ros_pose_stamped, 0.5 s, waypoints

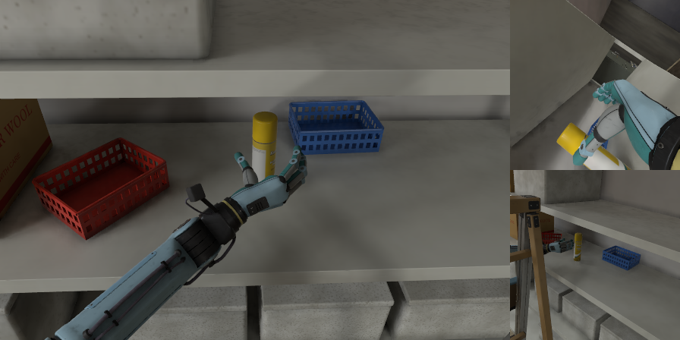R 214 -669 187, -27 -93 25, -92 33 22, 96, tips 17 -31 114, 21 91 126, 4 91 125, -12 91 122, -28 93 108. Camera 293 -22 617, -5 -81 -59, -100 5 1
pose: {position: {x: 0.2135, y: -0.6693, z: 0.1866}, orientation: {x: 0.421, y: -0.447, z: 0.398, w: 0.682}}
gripper: {position: 0.0960}
thumb: {thumb_x: 0.0170, thumb_y: -0.0313, thumb_z: 0.1139}
index: {index_x: 0.0213, index_y: 0.0907, index_z: 0.1257}
middle: {middle_x: 0.0040, middle_y: 0.0911, middle_z: 0.1252}
ring: {ring_x: -0.0124, ring_y: 0.0914, ring_z: 0.1216}
little: {little_x: -0.0276, little_y: 0.0928, little_z: 0.1079}

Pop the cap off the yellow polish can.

pose: {position: {x: 0.2075, y: -0.8138, z: 0.1728}, orientation: {x: 0.432, y: -0.436, z: 0.415, w: 0.672}}
thumb: {thumb_x: 0.0169, thumb_y: -0.0316, thumb_z: 0.1137}
index: {index_x: 0.0214, index_y: 0.0912, index_z: 0.1257}
middle: {middle_x: 0.0040, middle_y: 0.0910, middle_z: 0.1252}
little: {little_x: -0.0281, little_y: 0.0935, little_z: 0.1080}
